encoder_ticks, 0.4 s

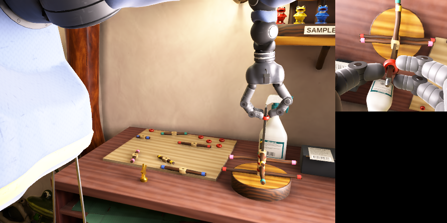R joints 119 64 -127 119 -74 -2 42, 650 -463 249, 10 -7 -99, -17 98 -9, 13, tips 0 -20 159, 15 15 160, -15 14 160. Torso joints 778. Base. Camera -331 -591 524, 87 42 -27, 43 -90 0
3403,2774,600,3404,1201,2027,2526,13,0,-20,159,15,15,160,-15,14,160,778,0,0,2048

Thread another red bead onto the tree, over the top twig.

3316,2867,643,3467,1303,1850,2492,10,0,-18,157,15,14,159,-15,14,159,779,0,0,2048
